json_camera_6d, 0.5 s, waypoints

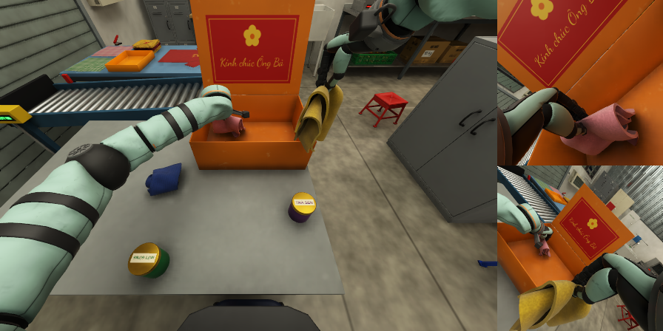R 153 -159 344, -8 59 80, -21 -80 57, 0, tips 8 33 103, 18 43 106, 4 48 107. L -84 -191 638, -3 36 93, 9 93 -36, 2, tips 2 -31 104, 18 -43 105, 3 -49 107. Base. Head 0 36. Camera 475, 0 -64 -77
{"right": {"position": [0.153, -0.159, 0.344], "rotation": [-0.975, 0.118, -0.189, -0.206, -0.796, 0.569], "gripper": 0.000, "thumb": [0.008, 0.033, 0.103], "index": [0.018, 0.043, 0.106], "middle": [0.004, 0.048, 0.107]}, "left": {"position": [-0.084, -0.191, 0.638], "rotation": [0.996, -0.074, 0.058, 0.090, 0.930, -0.357], "gripper": 0.002, "thumb": [0.002, -0.031, 0.104], "index": [0.018, -0.043, 0.105], "middle": [0.003, -0.049, 0.107]}, "base": [0.000, 0.000, 0.000], "head": [0.001, 0.621]}

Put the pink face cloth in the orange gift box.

{"right": {"position": [0.153, -0.159, 0.343], "rotation": [-0.975, 0.119, -0.189, -0.207, -0.796, 0.569], "gripper": 0.000, "thumb": [0.018, 0.070, 0.081], "index": [0.015, 0.017, 0.090], "middle": [0.004, 0.032, 0.097]}, "left": {"position": [-0.082, -0.152, 0.638], "rotation": [0.995, -0.080, 0.061, 0.100, 0.859, -0.502], "gripper": 0.000, "thumb": [0.018, -0.072, 0.079], "index": [0.016, -0.019, 0.090], "middle": [0.005, -0.029, 0.096]}, "base": [0.000, 0.000, 0.000], "head": [0.001, 0.621]}
